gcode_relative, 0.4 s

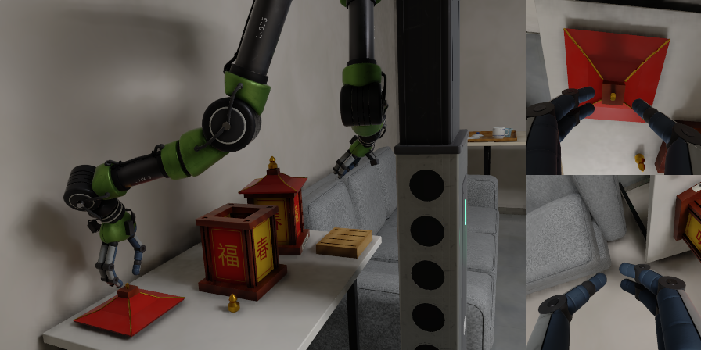R 248 -485 978, 65 -2 -76, 20 97 15, 16, tips 0 -17 145, 12 16 147, -12 16 147. L 519 305 898, 0 0 -100, -2 -100 0, 47, tips 0 33 145, 12 -31 146, -12 -31 146. Base. Camera -239 1009 1299, 46 -86 -19, -89 -46 -8

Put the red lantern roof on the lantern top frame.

T1 G91 G1 X0.0 Y0.0 Z0.0 A0.0 B0.0 C0.0 S15.7
T2 G91 G1 X-0.5 Y0.1 Z-25.4 A0.0 B0.0 C0.0 S43.9
T2 M100 (thumb) 0.0 1.3 1.1
T2 M100 (index) 0.0 -1.4 1.1
T2 M100 (middle) 0.0 -1.4 1.1
